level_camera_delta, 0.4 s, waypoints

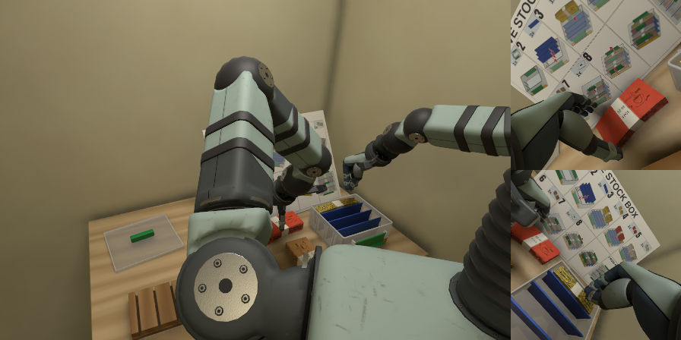R 267 435 705, 0 100 0, -45 0 89, 0, tips 11 37 104, 18 43 106, 3 45 105, -10 42 102. L 59 519 668, 0 100 1, 55 0 -84, 75, tips 13 5 104, 17 -83 105, 3 -83 105, -10 -84 102. Base. Camera 584, 1 49 87, 100 -3 0

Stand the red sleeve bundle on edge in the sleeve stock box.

R500500500500500500501t502505499i500497499m500500500r500500500 L500503500500499500501t500500500i500500500m500500500r500499500 B500500500
